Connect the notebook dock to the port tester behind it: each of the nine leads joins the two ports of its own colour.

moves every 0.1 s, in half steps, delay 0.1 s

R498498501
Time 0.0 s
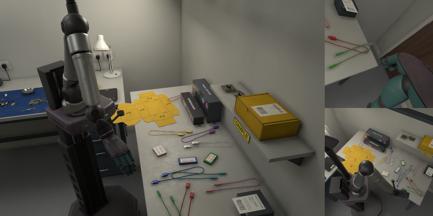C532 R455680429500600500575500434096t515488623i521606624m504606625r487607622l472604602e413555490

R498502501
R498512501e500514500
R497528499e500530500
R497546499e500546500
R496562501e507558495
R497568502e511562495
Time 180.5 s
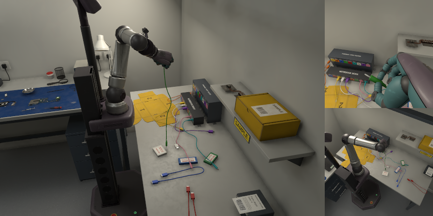C532 R499623548497583556600500505000t518536606i519555607m507546563r490543556l478542551e443593596

R477598608t501510495i502490493e470554601
R480600606e456558595
R483602599501504502500t501512494i502488492e452564593
R488606593500510500500t501508496i500491494m500500499e459576596
R498614582500520500500t500505498i499494496e469590599
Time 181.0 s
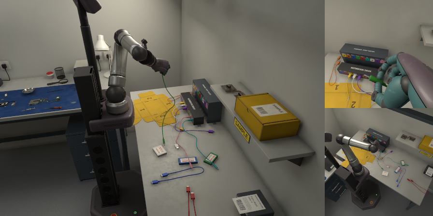C532 R495642570495582557600500508000t518536606i520556607m507546563r490543556l478542551e436603616

R508622572500528500500
R516628562500536500500
R521632556500542500500
R524634549500546500500t501507496i502492495m500500501
R526634548500548500500t501509495i502491494
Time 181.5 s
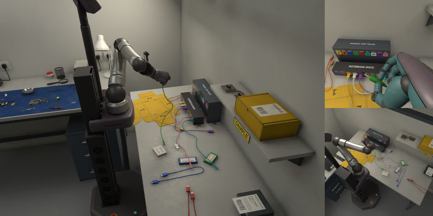C532 R497665585505582557600500490000t518536606i519556607m507546562r490543556l478542551e430623635

R526632545500548500500t501510495i502489493
R527628542499550498500t501512494i502488492
R525620536497550499500t501513493i501487491
R525606529496550501500i499487491e371626499
R524584517496546501500t502513493e383508471
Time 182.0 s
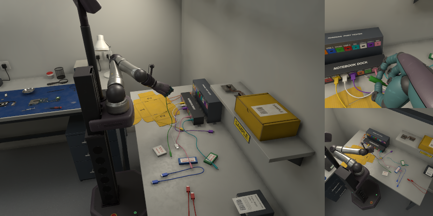C532 R503691595523582552591501459000t518536605i521555607m507546563r490543556l478542551e413654647

R521564510494538502500e407382445
R517550508495532503500e440296423
R514548510492532506500e483262400
R515552511492536506500e534266387
R519558514490540507500e583292387
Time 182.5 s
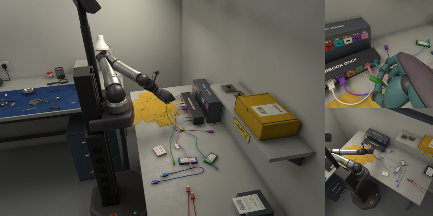C532 R508705596534584542577500436000t518536605i520556607m507546563r490543556l478542551e398638638

R522562514491544508500
R525562515492546510500e636388429
R526562514492548510500e634438462
R527564511494550512500t502511494i501488492e619482493
R525568507494550512500t502506497i501493495m500500499e606514517
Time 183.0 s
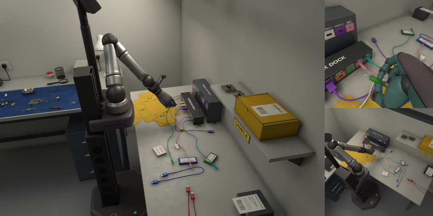C532 R512717598539588526556500417000t518536605i520555607m507546563r490543556l478542551e417608622

R522568507496550512500t501505498i499494496e591534530
R521562505496546512500i499494496e577542534
R518554505498540511500e563544532
R512542504498530508500i501494497e544536525
R508528502499520506500e530528518
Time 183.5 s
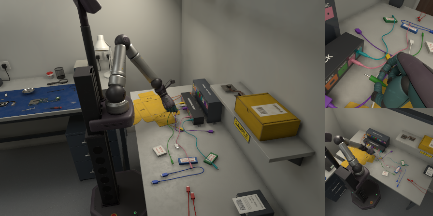C532 R517730600539592510526499404000t519536606i519556607m507546562r490543556l478542551e435614627

R504516499e515516511
Re506508505
R499502498
hold
hold
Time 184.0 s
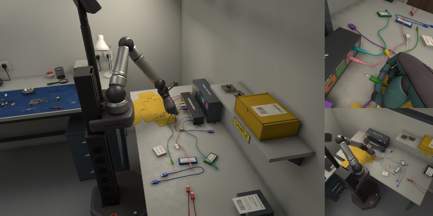C532 R518734600537593506518499402000t519536606i519556607m507546562r490543556l478542551e439617630

hold
hold
R501498494
hold
R503498493
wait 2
R499498498
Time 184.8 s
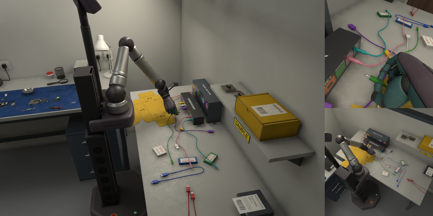C532 R519734599537593506518499402000t519536606i519556607m507546562r490543556l478542551e439617630

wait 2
R509504499499498503500
R522510500495496506500
R543518502490490510500
R558526504485486513500
R558526504484486511500
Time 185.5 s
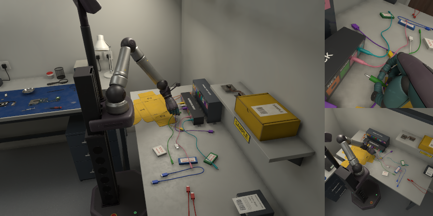C532 R523736600534594504521497402000t519536606i519556607m507546562r490543556l478542551e442619630

R548522503487488509500
R530512501
R513506501497496502500
hold
R499500498
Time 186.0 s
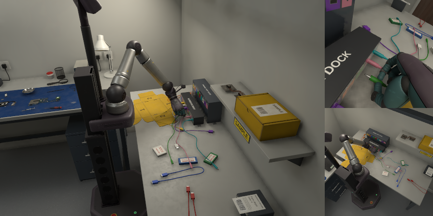C532 R530739600529596499527491404000t519536606i519556607m507546562r490543556l478542551e450624632

hold
hold
R504496499
R511496502
R514496503
R516498501
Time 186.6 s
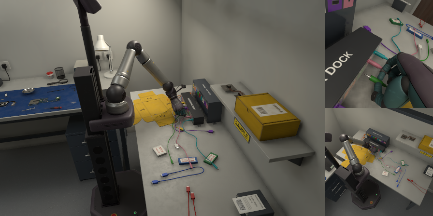C532 R531739601529596499527491404000t519536606i519556607m507546562r490543556l478542551e451624632

R514498500
R514498500
R513498501
R510498500
Rt501507497i502492495m500500501
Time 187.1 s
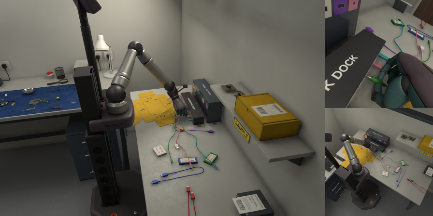C532 R534739601529596499527491404000t518536606i519556608m507546562r490543556l478542551e453625631

R506500501t501508496i502491494
Rt502510495i502490493
Rt502511494i502488492
Rt503513494i503487492
Rt503513493i503487491
